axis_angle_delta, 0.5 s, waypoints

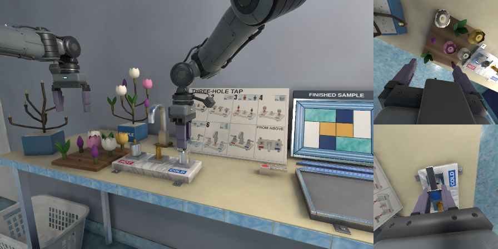R 320 -238 98, 0 0 -100, -96 29 0, 30. L 389 172 196, 0 0 -100, 0 -100 0, 94. Base. Camera -267 -299 275, 98 9 -20, 9 -100 0

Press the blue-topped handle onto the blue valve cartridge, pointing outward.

right position: -0.5 -0.1 -1.4; gripper: 1.8
left position: 0.0 0.0 0.0
